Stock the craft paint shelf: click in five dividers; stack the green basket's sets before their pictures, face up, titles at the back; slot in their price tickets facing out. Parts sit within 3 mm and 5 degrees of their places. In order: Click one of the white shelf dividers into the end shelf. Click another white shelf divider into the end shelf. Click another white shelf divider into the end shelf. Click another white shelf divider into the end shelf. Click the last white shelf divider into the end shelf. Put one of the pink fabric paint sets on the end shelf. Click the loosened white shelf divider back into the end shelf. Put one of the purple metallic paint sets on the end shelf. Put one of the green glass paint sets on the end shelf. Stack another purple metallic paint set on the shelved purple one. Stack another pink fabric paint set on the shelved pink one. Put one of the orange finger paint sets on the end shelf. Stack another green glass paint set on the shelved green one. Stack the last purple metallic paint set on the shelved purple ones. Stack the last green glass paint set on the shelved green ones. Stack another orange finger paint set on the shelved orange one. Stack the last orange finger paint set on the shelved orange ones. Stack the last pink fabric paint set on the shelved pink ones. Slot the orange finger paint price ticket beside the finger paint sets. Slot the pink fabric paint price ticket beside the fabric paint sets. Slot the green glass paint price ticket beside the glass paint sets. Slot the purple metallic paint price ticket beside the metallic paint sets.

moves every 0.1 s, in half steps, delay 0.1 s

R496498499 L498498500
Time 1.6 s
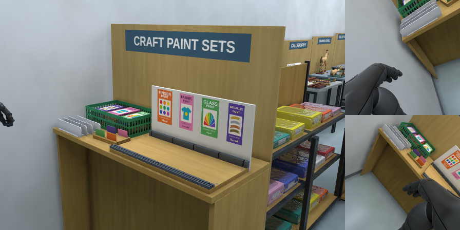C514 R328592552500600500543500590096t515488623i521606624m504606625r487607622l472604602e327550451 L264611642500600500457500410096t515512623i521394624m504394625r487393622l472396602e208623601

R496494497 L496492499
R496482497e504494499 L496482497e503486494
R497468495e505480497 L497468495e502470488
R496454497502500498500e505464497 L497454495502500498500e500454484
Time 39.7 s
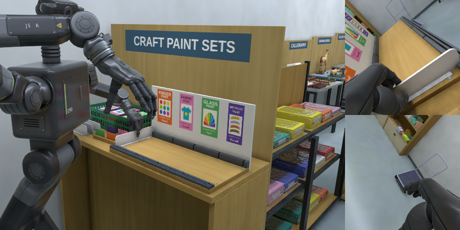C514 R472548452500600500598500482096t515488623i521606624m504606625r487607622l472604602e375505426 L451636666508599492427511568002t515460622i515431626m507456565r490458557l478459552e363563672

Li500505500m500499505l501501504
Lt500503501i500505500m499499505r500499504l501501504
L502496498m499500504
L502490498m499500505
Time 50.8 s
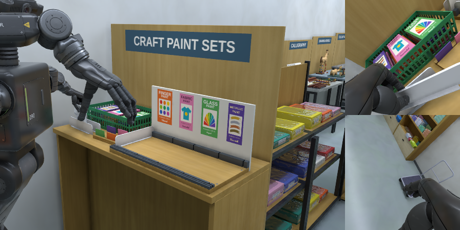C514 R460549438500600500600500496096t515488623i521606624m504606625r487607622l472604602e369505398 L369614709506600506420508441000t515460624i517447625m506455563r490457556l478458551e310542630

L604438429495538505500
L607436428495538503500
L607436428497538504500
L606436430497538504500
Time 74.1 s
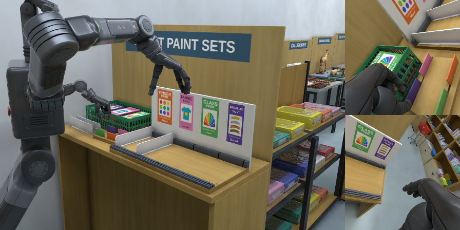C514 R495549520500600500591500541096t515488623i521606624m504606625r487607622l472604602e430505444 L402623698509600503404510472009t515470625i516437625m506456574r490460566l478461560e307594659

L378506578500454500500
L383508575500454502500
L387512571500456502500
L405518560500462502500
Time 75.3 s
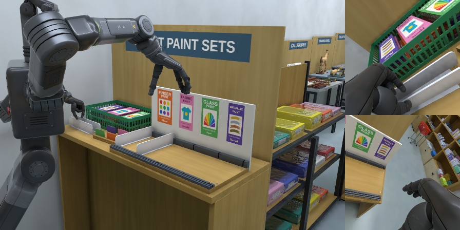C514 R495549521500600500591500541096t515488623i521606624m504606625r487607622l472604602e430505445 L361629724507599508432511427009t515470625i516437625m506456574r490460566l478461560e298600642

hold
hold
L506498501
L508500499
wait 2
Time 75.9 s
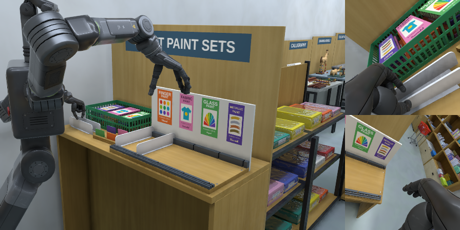C514 R495549520500600500591500541096t515488623i521606624m504606625r487607622l472604602e430505444 L362629724507599508432510427009t515470625i516437625m506456574r490460566l478461560e298600642

L502498500
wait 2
L504502501
L504508503500502500500
L504518503500504498500
L504526503500506498500
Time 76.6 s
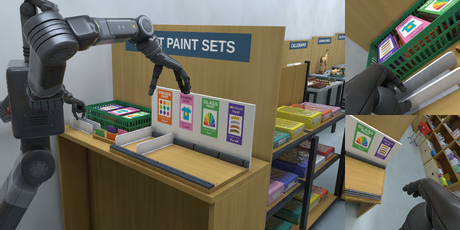C514 R495549520500600500591500541096t515488623i521606624m504606625r487607622l472604602e430505444 L362630724507599507432510428009t515470625i516437625m506456574r490460566l478461560e299600642

L504532501
L504532501
L504526501
L502518500
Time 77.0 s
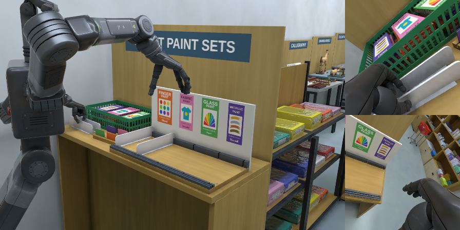C514 R495549521500600500591500541096t515488623i521606624m504606625r487607622l472604602e430505444 L363636725508599507430511430009t515470625i516437625m506456574r490460566l478461560e299601641

hold
hold
hold
Lt500495500i500505500
hold
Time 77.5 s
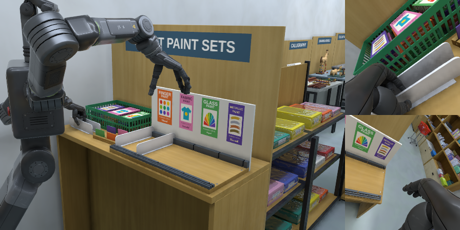C514 R495549520500600500591500541096t515488623i521606624m504606625r487607622l472604602e430505444 L363639725508599507430511430009t515470625i516437625m506456574r490460566l478461560e300602641

Lt500495500i500505500
Lt500495500i501505500
Lt500495500i501505500
Lt500495500i501505500
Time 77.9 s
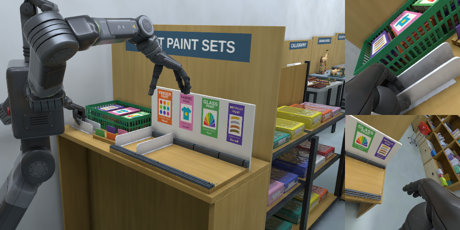C514 R495549520500600500591500541096t515488623i521606624m504606625r487607622l472604602e430505444 L363639725508599507430511430000t515464625i516442626m506456574r490460566l478461560e300602641

Lt500494500i501505500
Lt501493497i501507497r500500499
Lt501485493i502515493m500500497r500500497l501499498
Lt503477489i504522488
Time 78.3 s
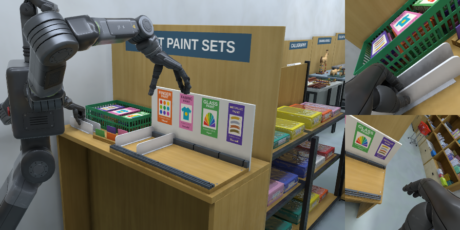C514 R495549520500600500591500541096t515488623i521606624m504606625r487607622l472604602e430505444 L363638725508599507430511430000t515461625i517446626m506456574r490460566l478461560e300602641

Li504521490m500500497r500500497l501499497
Lm500500497r500500497
Li504520491m500500497l501500498
Lt503479491m500500497r500500497l500500498
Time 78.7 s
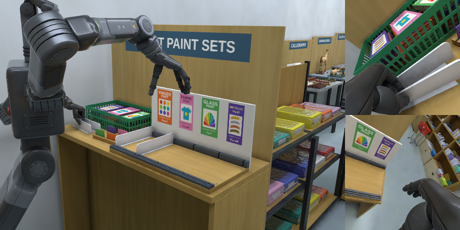C514 R495549521500600500591500541096t515488623i521606624m504606625r487607622l472604602e430505444 L363639725508599507430511430000t515460624i517447625m506456570r490460562l479460557e300602641

hold
L502494500m500500497r500499497l500500498
L502490498
L502482498m500500497r500499497l500499498
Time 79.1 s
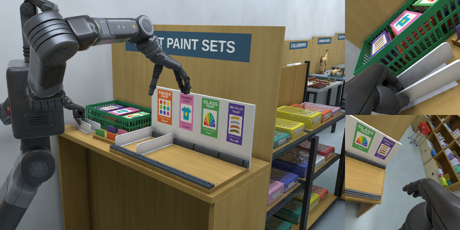C514 R495549521500600500591500541096t515488623i521606624m504606625r487607622l472604602e430505444 L363639725508599507430511429000t515460624i516447625m506456567r490460560l479460554e300602641

L502476500
L502470500m500499498r500499498l500499498
L502472500
hold
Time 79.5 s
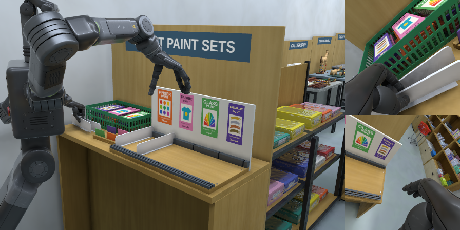C514 R495549521500600500591500541096t515488623i521606624m504606625r487607622l472604602e430505444 L363634725508599507430511430000t515460624i516447625m506456564r490459557l478459552e299601642

Lm500500499r500498499l500499499
hold
hold
L502488500
L504476499
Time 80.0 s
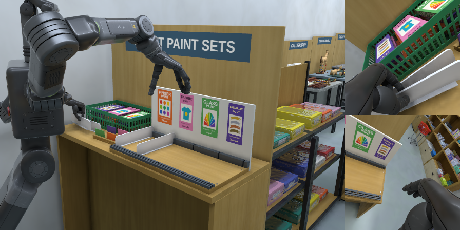C514 R495549521500600500591500541096t515488623i521606624m504606625r487607622l472604602e430505444 L363633725508599507430511430000t515460624i516447625m507455563r490457556l478458551e299600642

L504456499
L506440497
L520434485502502500500
L539438469500502500500
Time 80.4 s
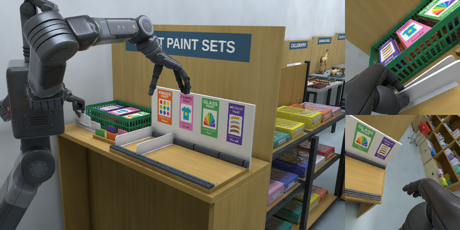C514 R495549521500600500591500541096t515488623i521606624m504606625r487607622l472604602e430505444 L363625725508599507430511430000t515460624i516447625m507455563r490457556l478458551e298598644

L566454448500504500500e500488514
L586472431500504502500
L602488415498506502500
L609492412498506500500
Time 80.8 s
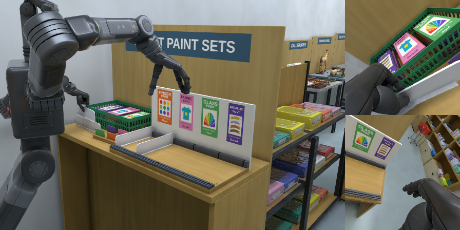C514 R495549521500600500591500541096t515488623i521606624m504606625r487607622l472604602e430505445 L374616715508599508428511431000t515460624i516447625m507455563r490457556l478458551e298596647

L611494408498506500500
L609496410500506500500
L611496408500508500500
L611494408498508498500
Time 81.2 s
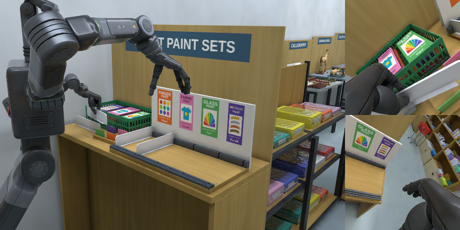C514 R495549520500600500591500541096t515488623i521606624m504606625r487607622l472604602e430505444 L395615697508599507426510434000t515460624i516447625m507455563r490457556l478458551e304597654

L607492408498510500500
L606492403498514502500
L596488400499524504500
L589484395497534506500
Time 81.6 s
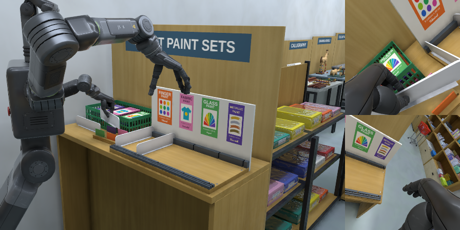C514 R495549520500600500591500541096t515488623i521606624m504606625r487607622l472604602e430505444 L417614678508600506421510439000t515460624i516447625m507455563r490457556l478458551e319594668

L582478386497542508500
L577476381497548510500e634536508
L577474379499554510500e644540493
L577474379499554510500
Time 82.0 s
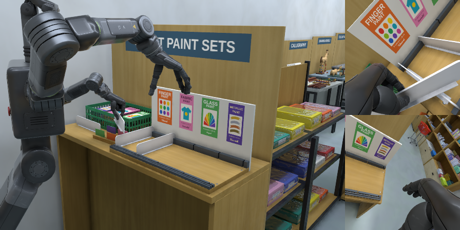C514 R495549521500600500591500541096t515488623i521606624m504606625r487607622l472604602e430505444 L433610657504600504408505462000t515460624i516447625m507455563r490457556l478458551e343596675

L575474379499554510500
L575474379501552510500
L575474381501552510500
L578478387501550508500
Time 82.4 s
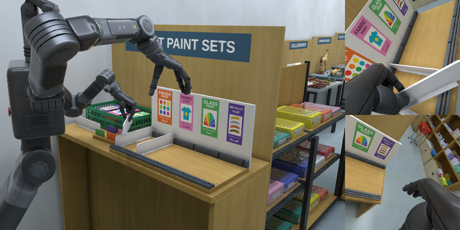C514 R495549520500600500591500541096t515488623i521606624m504606625r487607622l472604602e430505444 L448606632497600504400497498000t515460624i516447625m507455563r490457556l478458551e373600670

L585490407501546506500
L595504428501542504500
L609522458501536504500
L620538480502530502500
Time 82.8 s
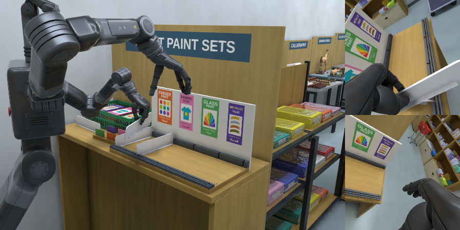C514 R496549520500600500591500541096t515488623i521606624m504606625r487607622l472604602e430505444 L465604613493599507405491530000t515460624i516447625m507455563r490457556l478458551e397597660

L628548497502526500500t505479491
L627552501502524498500
L617554504502520498500
L602556504502518498500
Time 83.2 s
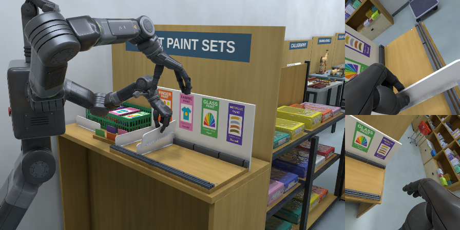C514 R496549520500600500591500541096t515488623i521606624m504606625r487607622l472604602e430505445 L490612610492599511413488548000t515460624i516447625m507455563r490457556l478458551e410592651

L574552506501514496500
L546546506501508496500
L519534507
L505520505
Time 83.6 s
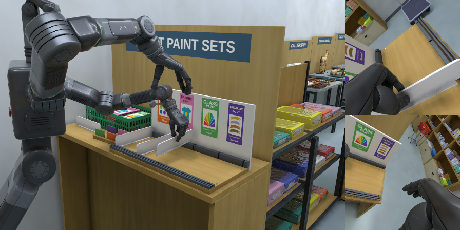C514 R496549520500600500591500541096t515488623i521606624m504606625r487607622l472604602e430505445 L506623610494599513419487557000t515460624i516447625m507455563r490457556l478458551e418589642

L497508504
hold
L498500502
hold
